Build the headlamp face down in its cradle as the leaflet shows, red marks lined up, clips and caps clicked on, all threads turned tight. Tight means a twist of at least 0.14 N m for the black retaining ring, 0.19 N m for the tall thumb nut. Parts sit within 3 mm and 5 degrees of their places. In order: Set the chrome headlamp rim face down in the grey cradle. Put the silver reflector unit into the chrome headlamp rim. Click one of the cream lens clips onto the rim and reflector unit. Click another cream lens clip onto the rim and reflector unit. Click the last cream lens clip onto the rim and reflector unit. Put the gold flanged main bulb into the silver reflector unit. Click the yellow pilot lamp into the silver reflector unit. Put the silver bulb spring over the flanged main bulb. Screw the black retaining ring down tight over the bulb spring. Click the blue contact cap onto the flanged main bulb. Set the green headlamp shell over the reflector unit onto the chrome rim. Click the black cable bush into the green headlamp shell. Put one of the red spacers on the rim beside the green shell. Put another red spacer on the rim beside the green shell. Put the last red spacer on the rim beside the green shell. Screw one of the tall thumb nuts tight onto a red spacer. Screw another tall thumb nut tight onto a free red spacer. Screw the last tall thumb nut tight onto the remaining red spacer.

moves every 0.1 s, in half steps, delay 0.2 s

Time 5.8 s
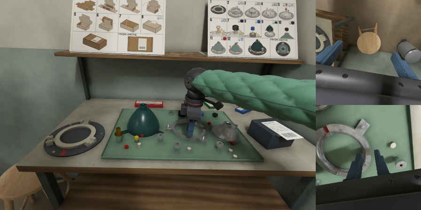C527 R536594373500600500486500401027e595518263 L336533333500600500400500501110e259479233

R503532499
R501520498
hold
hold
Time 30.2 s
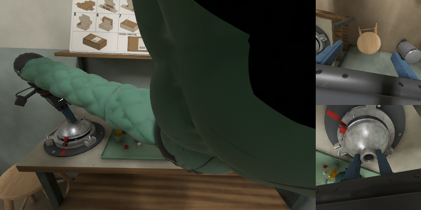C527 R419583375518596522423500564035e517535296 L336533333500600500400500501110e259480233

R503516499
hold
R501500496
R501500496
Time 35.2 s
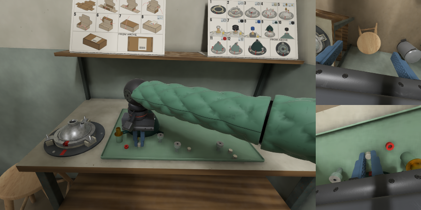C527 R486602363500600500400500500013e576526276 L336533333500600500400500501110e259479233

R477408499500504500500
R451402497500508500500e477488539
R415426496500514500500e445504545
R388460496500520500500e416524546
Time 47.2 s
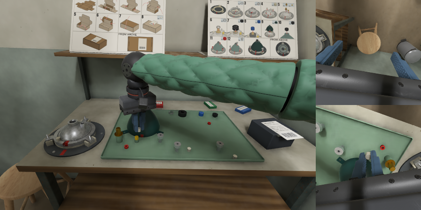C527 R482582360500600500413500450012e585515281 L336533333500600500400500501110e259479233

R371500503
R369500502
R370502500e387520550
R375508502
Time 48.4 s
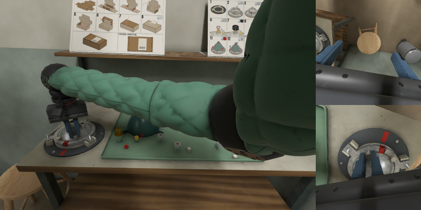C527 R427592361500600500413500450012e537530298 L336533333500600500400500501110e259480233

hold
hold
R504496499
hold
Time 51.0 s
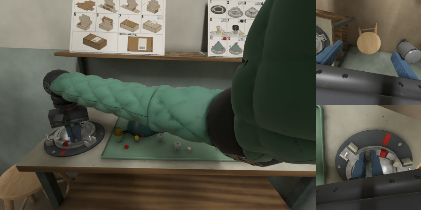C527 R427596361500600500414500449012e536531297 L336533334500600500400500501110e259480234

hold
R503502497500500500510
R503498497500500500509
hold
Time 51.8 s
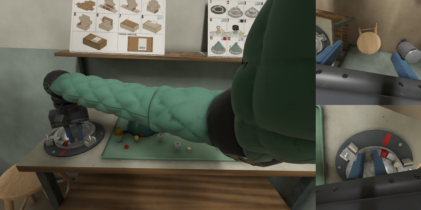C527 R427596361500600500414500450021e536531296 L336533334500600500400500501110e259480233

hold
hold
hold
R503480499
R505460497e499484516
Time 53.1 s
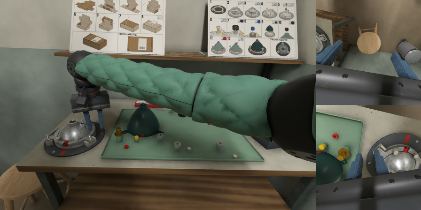C527 R451582360500600500408500460026e555526293 L336533333500600500400500501110e259480233

R619506494500516500500
R619506494500518500500
R619506494500518500500
R622506493500516500500
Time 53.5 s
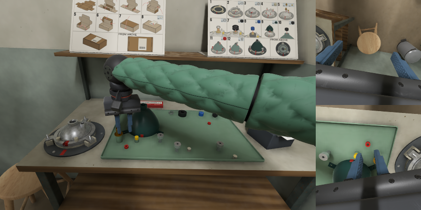C527 R476584360500600500404500472026e574523283 L336533333500600500400500501110e259479233

R622506493500516500500e565470460
R621506495500518500500
R621506495500518500500
R618506494500516500500
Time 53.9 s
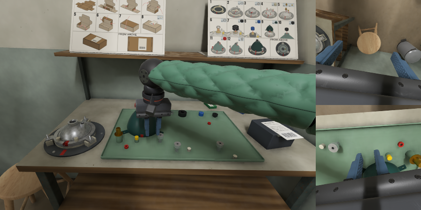C527 R502586359500600500401500484026e590518272 L336533333500600500400500501110e259479233

R618512494500516500500
R604520496500514500500
R573534494500510500500
R537540497
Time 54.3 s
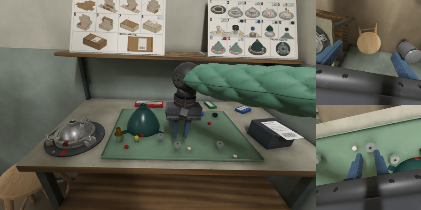C527 R526588359500600500400500496026e602511262 L336533333500600500400500501110e259479233

R511528497501502498500
R503510499
hold
hold
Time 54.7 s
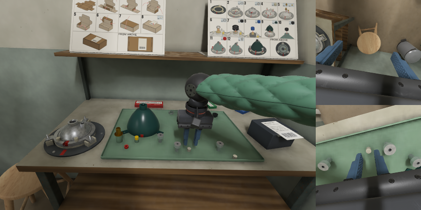C527 R533595358500600500400500499026e605511258 L336533333500600500400500501110e259479233

R501510496
R501524496501500503500
R501532498
R503528499
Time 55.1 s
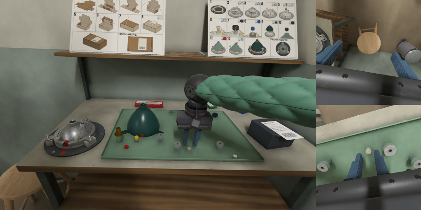C527 R533597358500600500400500500026e605511258 L336533333500600500400500501110e259479233

R503516499
hold
hold
R501498496500500500474
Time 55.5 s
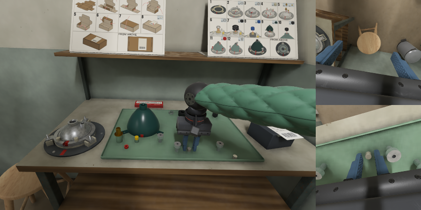C527 R533602358499600500400499500026e603513257 L336533333500600500400500501110e259479233

hold
R501498498
hold
hold
hold
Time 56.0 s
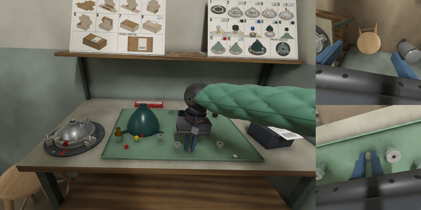C527 R533602358499600500400499500013e603514257 L336533333500600500400500501110e259479233

R499470497501500498500e502488513
R492440499501498498500
R468416509500494500500
R435414513500488500500
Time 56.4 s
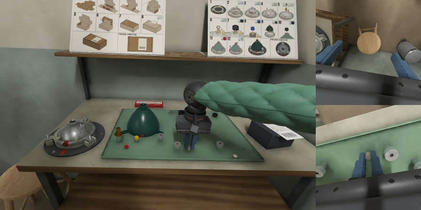C527 R533598358500600500400500499012e604512258 L336533333500600500400500501110e259479233

R405436520500482500500
R385464524500480500500
R373484529500478500500
R371492528500476500500e414530579
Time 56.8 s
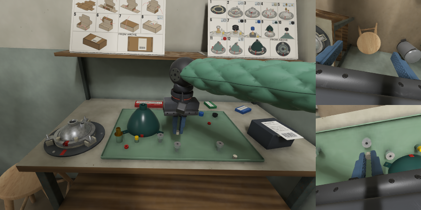C527 R518583361500600500401500490012e601511264 L336533333500600500400500501110e259479233

R374494527500476500500e412526579
R378494526500478500500e409524574
R376494527500478500500e403520572
R374494527502478501500
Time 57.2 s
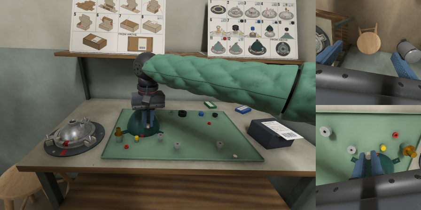C527 R491582367501600500404501473012e585517279 L336533334500600500400500501110e259479233

R373494529502478501500
R374496527499476502500
R378492528500478500500
R376494527500478500500
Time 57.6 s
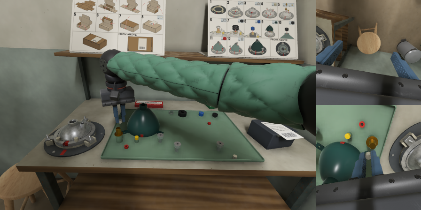C527 R463582373501600500409501458012e565521293 L336533333500600500400500501110e259479233

R373492529502476501500e384490561
R376494525502476501500
R376492525502478501500
R378496526499478502500
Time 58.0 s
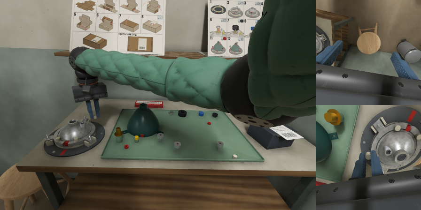C527 R437581380501600500418501443012e542521304 L336533333500600500400500501110e259479233

R391514524499480502500
R410536519502484501500
R446552510502490501500
R480552504e449504501
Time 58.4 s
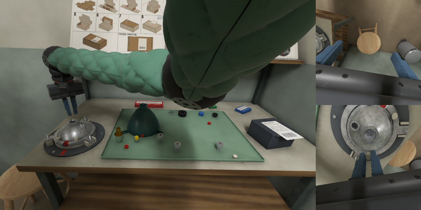C527 R412583385501600499428500431012e519518312 L336533333500600500400500501110e259479233

R503534499
hold
hold
R501496498
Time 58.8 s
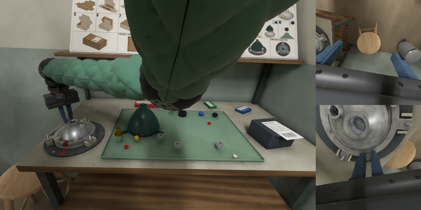C527 R407592386500600500430500429012e510519312 L336533333500600500400500501110e259480233

hold
hold
R503504499
R502512501
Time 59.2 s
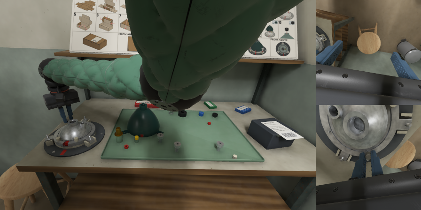C527 R407592386500600500430500429012e509519312 L336533333500600500400500501110e259480233

R503514499
R503512499
hold
R501502498
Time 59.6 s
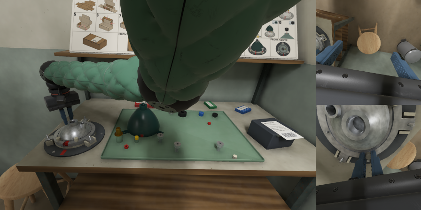C527 R407595386500600500430500429012e508520312 L336533333500600500400500501110e259480233

hold
hold
R501510498
R501516498
R501522498
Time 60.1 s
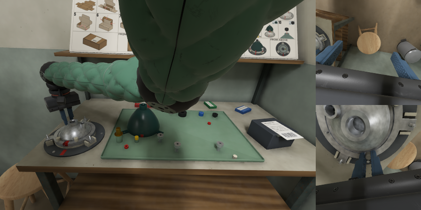C527 R407595386501600500430500429012e508520312 L336533333500600500400500501110e259480233

R501526498
R501526498
R501524498
R501516498
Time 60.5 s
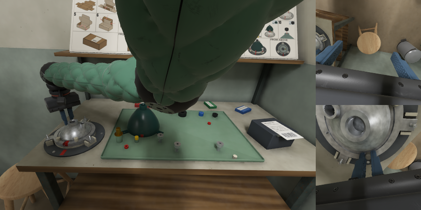C527 R407596386501600500430500429013e507520312 L336533333500600500400500501110e259480233

R501508498
R501506498
hold
hold
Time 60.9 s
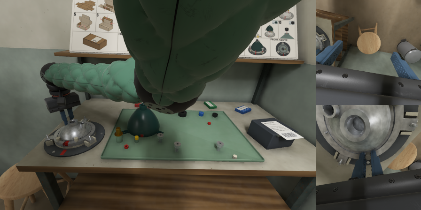C527 R407596386501600499430500429012e507520312 L336533333500600500400500501110e259480234

R501502498502500501510
R501498498502500501509
hold
hold
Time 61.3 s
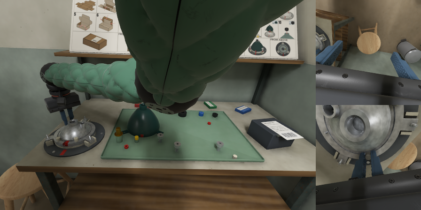C527 R407596386501600500430501429014e507520312 L336533333500600500400500501110e259480233

hold
R504494495
hold
hold
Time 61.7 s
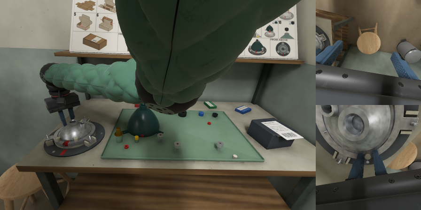C527 R407596386501600500430501429021e508520312 L336533333500600500400500501110e259480233

hold
hold
R503480499
R505458497499500502500
R518426495499502502500
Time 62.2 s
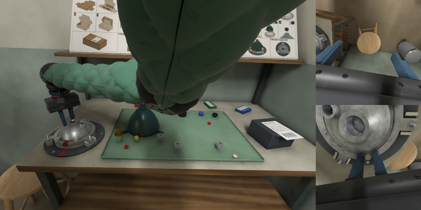C527 R407596386501600500430501429021e508520311 L336533333500600500400500501110e259480233

R539410489500504500500e539476515
R575424482500510500500e570484506
R607460475498514499505e589500484
R627490471498516499500e600510469
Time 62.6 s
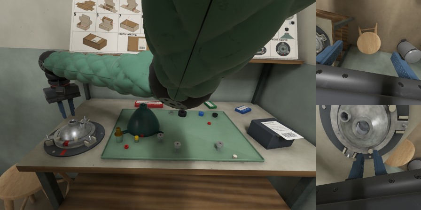C527 R411583386500600500428500430021e516518313 L336533333500600500400500501110e259480233

R631502471500518500500e602510463
R627506470500518500500
R628508468498518499500
R626506469498516499500
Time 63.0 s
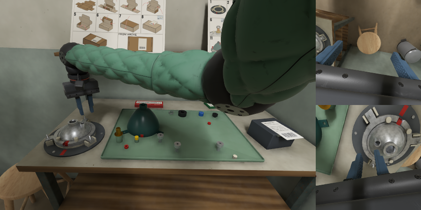C527 R435579381500600500421500439026e539519307 L336533333500600500400500501110e259480233

R629508470500516500500
R627506471500516500500e589492451
R631506471500518500500e588486448
R627506470499518502500e582484447
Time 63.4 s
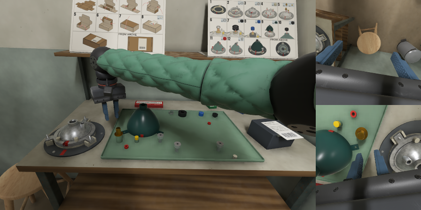C527 R461581375500600500414500449026e561520296 L336533333500600500400500501110e259479233

R627508470500518500500
R629506470500518500500
R625506471498516499500
R627506471498516499500
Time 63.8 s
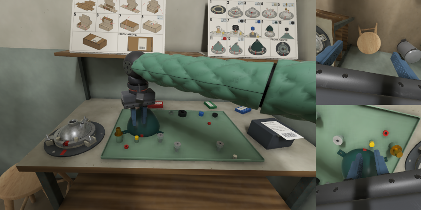C527 R489582369500600500408500461026e582516283 L336533333500600500400500501110e259479233

R631506471500518500500
R630506468500518500500e567466442
R629506470500518500500e561462446
R629506470500518500500e557462447
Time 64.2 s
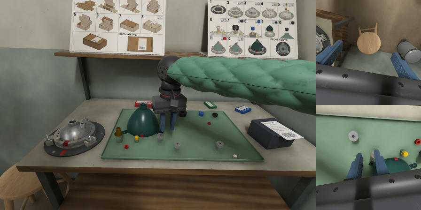C527 R515584364500600500404500472026e598511269 L336533333500600500400500501110e259479233

R629508470500518500500e553462446
R629508472500516500500
R631508471500516500500
R626512469500516500500
